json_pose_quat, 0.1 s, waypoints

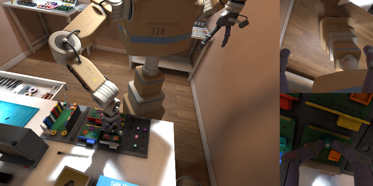R 356 -381 43, -1 0 -100, 26 97 0, 10, tips 0 -12 146, 0 15 146. L 281 144 438, 0 0 -100, 0 -100 0, 126, tips 0 75 146, 0 -74 147. Base. Camera 682 -431 689, -61 33 -72, 38 92 11
{"right": {"position": [0.356, -0.381, 0.043], "rotation": [0.003, -0.130, -0.991, -0.001], "gripper": 0.010, "thumb": [0.000, -0.012, 0.146], "index": [0.000, 0.015, 0.146]}, "left": {"position": [0.281, 0.144, 0.438], "rotation": [0.001, -1.000, 0.000, 0.001], "gripper": 0.126, "thumb": [0.000, 0.075, 0.146], "index": [0.000, -0.074, 0.147]}, "base": [0.000, 0.000, 0.000]}

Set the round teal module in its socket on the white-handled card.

{"right": {"position": [0.356, -0.381, 0.042], "rotation": [0.004, -0.130, -0.991, -0.001], "gripper": 0.000}, "base": [0.001, 0.000, 0.000]}
